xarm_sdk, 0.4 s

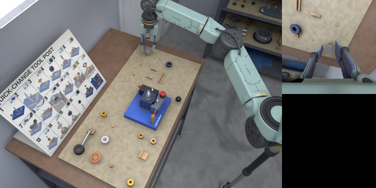R 819 -266 77, -1 2 -100, 94 35 0, 37. Base. Camera 421 551 906, 28 -53 -80, -87 -48 1
arm.set_servo_cartesian([819.1, -265.7, 77.5, -180.0, -1.0, 110.6])
arm.set_gripper_position(259)
base.move(0.0, 0.0, 0.0)

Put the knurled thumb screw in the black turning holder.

arm.set_servo_cartesian([826.5, -274.8, 72.1, -180.1, 0.0, 115.1])
